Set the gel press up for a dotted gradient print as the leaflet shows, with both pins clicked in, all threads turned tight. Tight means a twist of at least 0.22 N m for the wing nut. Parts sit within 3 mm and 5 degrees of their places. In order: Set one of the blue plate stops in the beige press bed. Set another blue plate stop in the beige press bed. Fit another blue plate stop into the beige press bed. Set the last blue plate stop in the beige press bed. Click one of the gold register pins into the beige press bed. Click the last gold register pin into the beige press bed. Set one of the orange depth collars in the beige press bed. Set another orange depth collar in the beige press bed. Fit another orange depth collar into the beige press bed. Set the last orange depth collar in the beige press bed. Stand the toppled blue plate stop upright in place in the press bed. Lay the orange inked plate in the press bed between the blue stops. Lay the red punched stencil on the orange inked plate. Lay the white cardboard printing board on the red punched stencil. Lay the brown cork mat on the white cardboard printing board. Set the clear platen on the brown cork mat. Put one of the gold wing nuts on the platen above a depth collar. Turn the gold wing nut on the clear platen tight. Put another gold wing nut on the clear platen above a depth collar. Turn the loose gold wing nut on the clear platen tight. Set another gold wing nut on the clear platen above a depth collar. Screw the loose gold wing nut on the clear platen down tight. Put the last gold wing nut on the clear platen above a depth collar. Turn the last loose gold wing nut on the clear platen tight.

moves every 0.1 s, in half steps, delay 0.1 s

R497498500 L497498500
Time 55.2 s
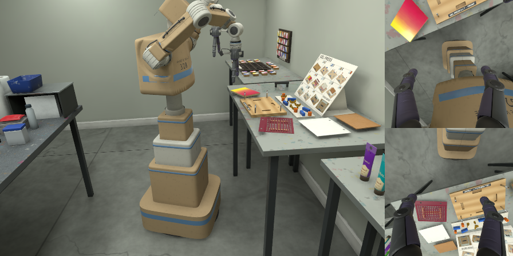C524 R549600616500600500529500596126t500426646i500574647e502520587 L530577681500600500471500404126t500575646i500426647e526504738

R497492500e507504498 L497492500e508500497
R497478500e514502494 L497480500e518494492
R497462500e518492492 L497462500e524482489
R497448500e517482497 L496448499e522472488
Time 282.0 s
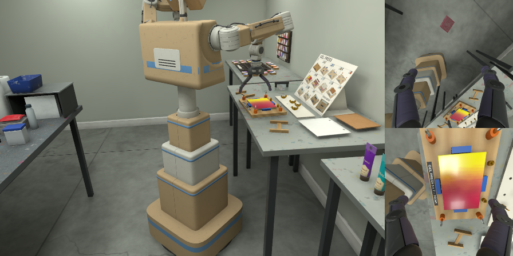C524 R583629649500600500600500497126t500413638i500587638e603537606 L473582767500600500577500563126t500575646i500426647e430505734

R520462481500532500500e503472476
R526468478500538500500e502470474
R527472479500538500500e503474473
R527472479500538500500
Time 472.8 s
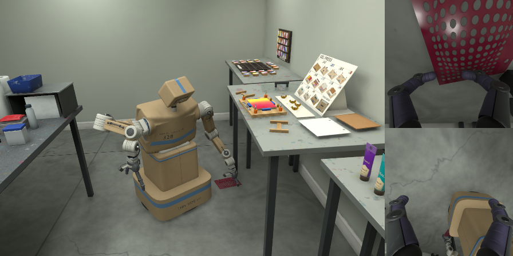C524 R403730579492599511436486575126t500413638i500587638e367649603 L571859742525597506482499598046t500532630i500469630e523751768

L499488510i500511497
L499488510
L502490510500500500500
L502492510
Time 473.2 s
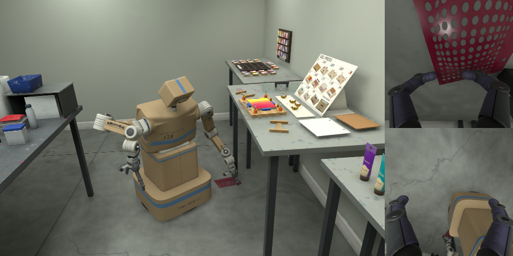C524 R403730579492599511436486575126t500413638i500587638e367649603 L571857742526597505482500598045t500532630i500470630e522750771

L502496507i500509498
hold
hold
L500496508500500500500
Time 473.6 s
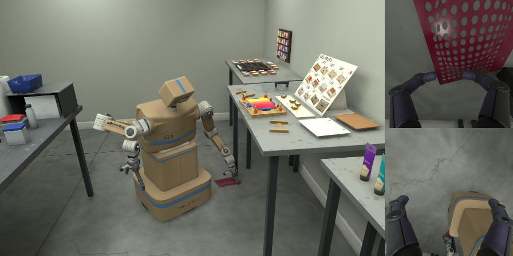C524 R403730579492599511436486575126t500413638i500587638e367649603 L571856742526597504482500598044t500532630i500470630e522750771

L500494508499500499500i500508498
L500490508
L500488508499498499500i500508498
L502488510497498500500i500507498
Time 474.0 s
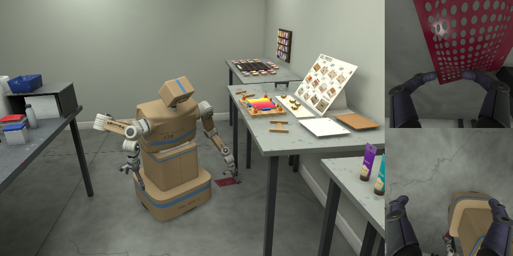C524 R403730579492599511436486575126t500413638i500587638e367649603 L571855742526596503482502598044t500532630i500471630e521750773

L500488511497500500500
L500486511499500499500
L499484510499500499500i500506499
L500486511499500499500
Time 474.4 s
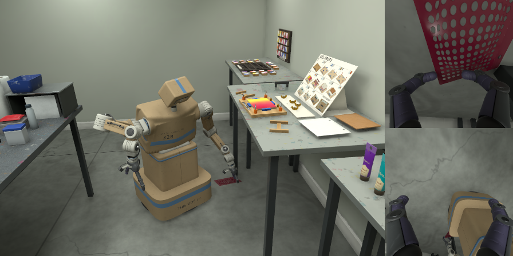C524 R403730579492599511436486575126t500413638i500587638e367649603 L570852743526596501482504598045t500532630i500470630e520748775

L500486511497500500500
L500486511497500500500
L502488510497500497500i500506498
L502490510
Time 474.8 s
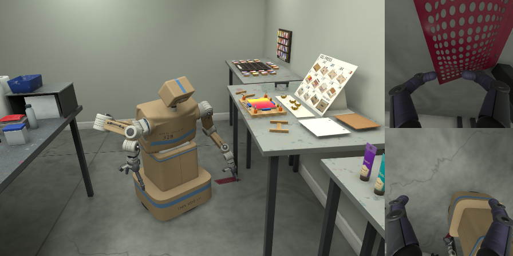C524 R403730579492599511436486575126t500413638i500587638e367649603 L570850744527596499482506598045t500532630i500470631e519747778

L500490508499498499500i500505498
L500492508
hold
hold
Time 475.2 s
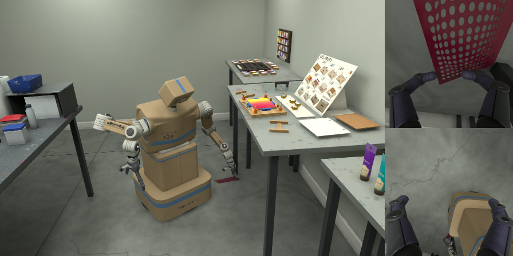C524 R403730579492599511436486575126t500413638i500587638e367649603 L570848745528596498482508598045t500532630i500470630e518746780

Li500505499
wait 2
L502496507500500500500i500504499
L500494508
L502492510499500499500
L502490510497500500500
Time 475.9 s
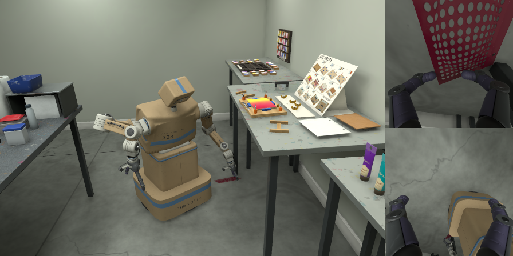C524 R403730579492599511436486575126t500413638i500587638e367649603 L570848745527596497482508598046t500532630i500469631e518745780

L500488511496500499500
L500488511
L499488513497500497500
L500488511496500499500
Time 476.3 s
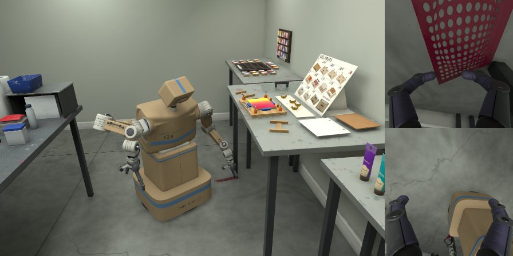C524 R403730579492599511436486575126t500413638i500587638e367649603 L570845746528596495482511598047t500532630i500468631e517744783

L499488513
L499488513497500500500i500506499
L499488513496500499500
L500490511
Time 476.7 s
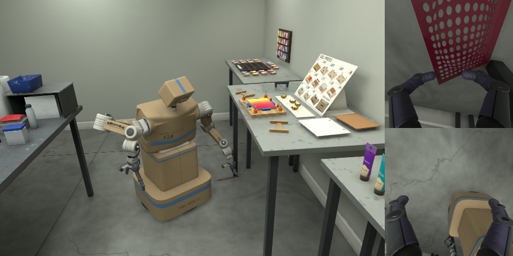C524 R403730579492599511436486575126t500413638i500587638e367649603 L569843748528595492482514597047t500532630i500468631e516742785

L500492511499498499500
L499492510499498499500
L499494510
hold
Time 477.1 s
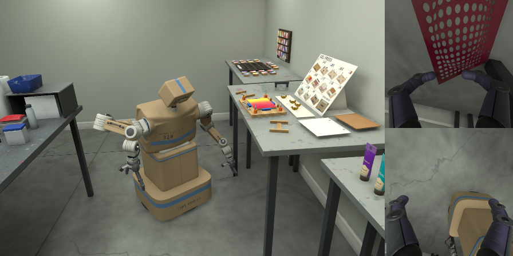C524 R403730579492599511436486575126t500413638i500587638e367649603 L569841749529595490482516597047t500532630i500468631e514740787

L502498504500500500500i500507498
hold
L502500504
hold
Li500506499
L502498507
L500496508499500499500
L499494510
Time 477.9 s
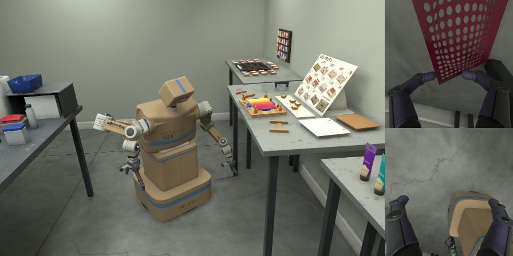C524 R403730579492599511436486575126t500413638i500587638e367649603 L569841749529595489482517597046t500532630i500469630e514739788

L499492513499500499500
L499492513496498499500
L499492513
L499492513496500499500i500506500
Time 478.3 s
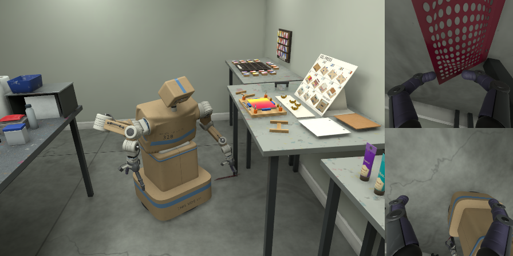C524 R403730579492599511436486575126t500413638i500587638e367649603 L569839750530594487482519597046t500532630i500469630e513738789

L501490514496500499500
L499490516496500499500
L499490513496500499500
L499492513496500499500
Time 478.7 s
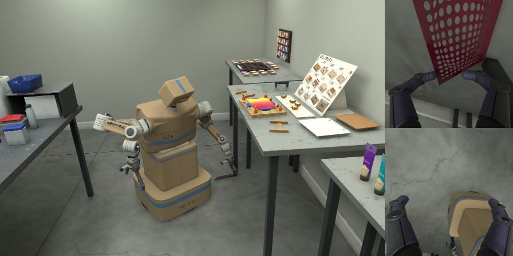C524 R403730579492599511436486575126t500413638i500587638e367649603 L569838752531594484482523596045t500532630i500470631e512736791

L499492513
L498494511499500499500
L499494510496500499500
L500496508i500504499
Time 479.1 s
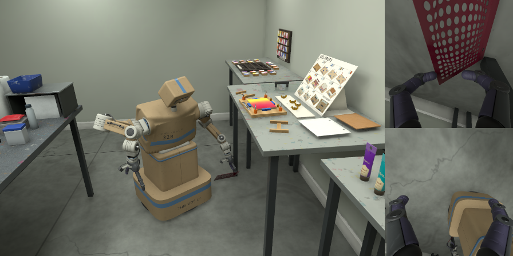C524 R403730579492599511436486575126t500413638i500587638e367649603 L568836754531593481483525595045t500532630i500470631e511734793

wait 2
Li500503499
L502500504
hold
Li500503499
L500500506
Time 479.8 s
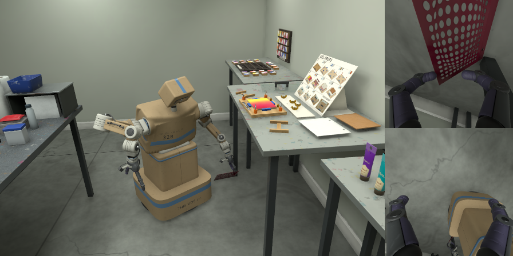C524 R403730579492599511436486575126t500413638i500587638e367649603 L568836755531593479483527595045t500532630i500469630e511733794

L499498507499498499500
L499496510496498499500
L500496511496500499500
L499496513494500497500
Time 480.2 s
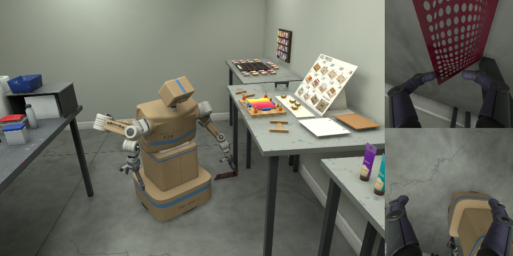C524 R403730579492599511436486575126t500413638i500587638e367649603 L568835756532592478483529594046t500532630i500469630e510733794

L499494513494500497500
L498494514493500499500i500504500
L499494516493500499500
L499494516494500497500
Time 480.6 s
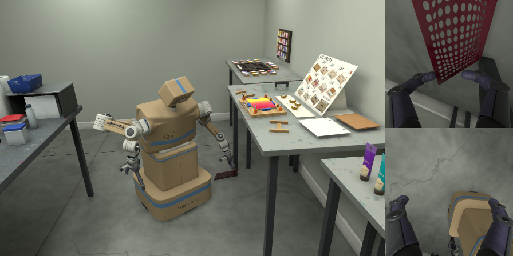C524 R403730579492599511436486575126t500413638i500587638e367649603 L567834758533591473483533593046t500532630i500469630e509731796

L499494516494498497500
L499496516494498497500
L498496514493500499500
L499496513494500497500
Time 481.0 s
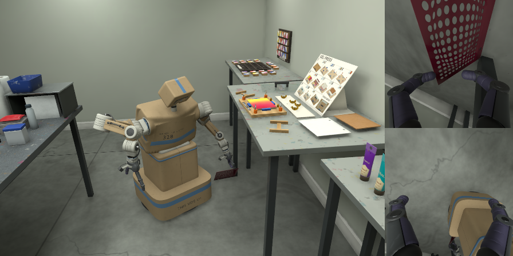C524 R403730579492599511436486575126t500413638i500587638e367649603 L567833760535589469484538591047t500532630i500468631e508729797

L499496513496500499500
hold
L500500506i500505500
hold
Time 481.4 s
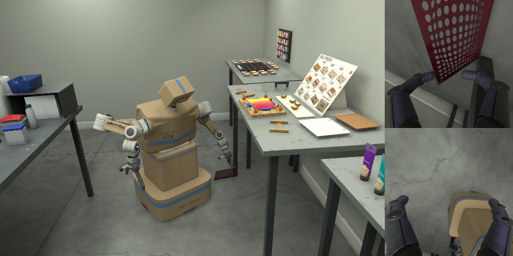C524 R403730579492599511436486575126t500413638i500587638e367649603 L566832761535587466484541590047t500532630i500468631e507728798

hold
L502502504499500499500i500506499
L500500506
L500500508497498500500i500507499
L500498511496498499500
